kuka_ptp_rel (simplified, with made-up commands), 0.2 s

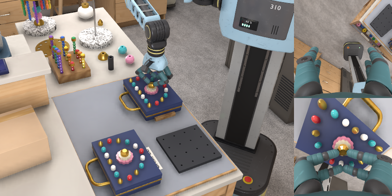R joints 87 77 -93 124 -94 86 -39, 388 -292 76, 0 0 -100, -6 -100 0, 14, tips 19 -15 109, 19 15 109, -19 7 105, -19 -7 105. L joints 145 38 -126 84 -50 98 -55, 473 234 343, 0 0 -100, 0 -100 0, 112, tips 19 66 131, 19 -66 131, -19 -66 131, -19 66 131. Torso joints 618. Base. Camera 1408 128 920, -71 -31 -64, -42 90 3

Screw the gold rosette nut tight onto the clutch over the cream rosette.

R: PTP_REL {A1 -1.10, A2 -1.38, A3 1.25, A4 -0.42, A5 -0.39, A6 0.04, A7 25.73}
R: GRIP(0.3)
R: SET_index({index_x 0.0, index_y -1.0, index_z -1.4})
R: SET_ring({ring_x 0.0, ring_y 0.9, ring_z -0.6})
L: PTP_REL {A1 0.03, A2 0.04, A3 0.00, A4 0.05, A5 0.00, A6 0.00, A7 0.01}
